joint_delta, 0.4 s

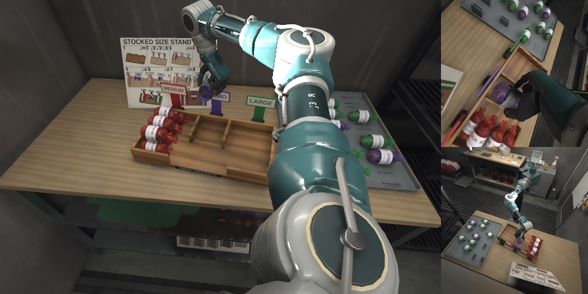R joints 101 69 -103 59 87 -100 147, 504 -577 1051, 38 15 -91, -85 -34 -41, 33, tips 16 14 125, 15 78 125, 6 45 63, -10 43 56, -22 42 51. Torso joints 752. Base. Head -55 48. Camera 99 -67 1472, 38 -55 -74, -82 -57 0

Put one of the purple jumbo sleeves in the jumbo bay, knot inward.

R499500500496501501496485t501519498i502482497m500500500r500500500l500500500 B503525500 E500500
